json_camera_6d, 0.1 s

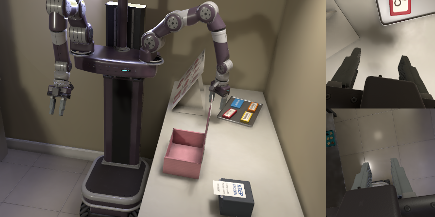R -499 19 1524, -14 99 -3, -99 -14 9, 35. L 285 -28 1731, -7 80 59, 63 50 -59, 67. Base. Camera 1667, 8 -88 -46
{"right": {"position": [-0.499, 0.019, 1.524], "rotation": [-0.082, -0.043, -0.996, -0.987, -0.136, 0.087], "gripper": 0.035}, "left": {"position": [0.285, -0.028, 1.731], "rotation": [0.771, -0.331, 0.544, 0.632, 0.499, -0.592], "gripper": 0.067}, "base": [0.000, 0.000, 0.000]}

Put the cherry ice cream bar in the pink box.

{"right": {"position": [-0.499, 0.019, 1.524], "rotation": [-0.083, -0.043, -0.996, -0.987, -0.135, 0.088], "gripper": 0.035}, "left": {"position": [0.331, -0.036, 1.756], "rotation": [0.629, -0.452, 0.633, 0.777, 0.385, -0.497], "gripper": 0.067}, "base": [0.000, 0.000, 0.000]}
